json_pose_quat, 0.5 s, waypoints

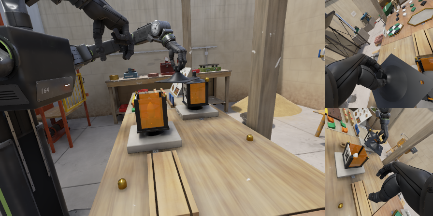R 402 -157 363, 0 0 -100, 70 72 0, 48, tips 12 9 105, 20 70 105, 5 70 105, -8 33 56, -18 33 50. L 570 158 308, 1 0 -100, -72 69 0, 14, tips 13 -25 104, 20 -52 105, 5 -52 105, -9 -36 47, -18 -35 43. Base. Camera 529 -568 339, -5 96 -28, 100 3 -8
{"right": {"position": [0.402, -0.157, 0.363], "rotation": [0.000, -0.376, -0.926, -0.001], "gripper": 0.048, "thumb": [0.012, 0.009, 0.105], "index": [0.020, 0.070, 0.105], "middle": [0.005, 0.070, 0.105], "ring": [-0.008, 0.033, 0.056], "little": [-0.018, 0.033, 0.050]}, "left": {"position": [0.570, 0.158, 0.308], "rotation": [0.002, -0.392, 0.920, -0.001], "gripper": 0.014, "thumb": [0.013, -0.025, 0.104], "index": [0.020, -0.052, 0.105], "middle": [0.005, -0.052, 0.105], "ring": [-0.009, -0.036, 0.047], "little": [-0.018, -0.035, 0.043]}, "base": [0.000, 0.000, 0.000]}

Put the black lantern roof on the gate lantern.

{"right": {"little": [-0.018, 0.033, 0.049]}, "left": {"position": [0.463, 0.115, 0.308], "rotation": [-0.001, -0.083, 0.997, -0.004], "gripper": 0.001, "thumb": [0.014, -0.040, 0.099], "index": [0.018, -0.042, 0.102], "middle": [0.005, -0.046, 0.102], "ring": [-0.009, -0.035, 0.048], "little": [-0.018, -0.034, 0.043]}}
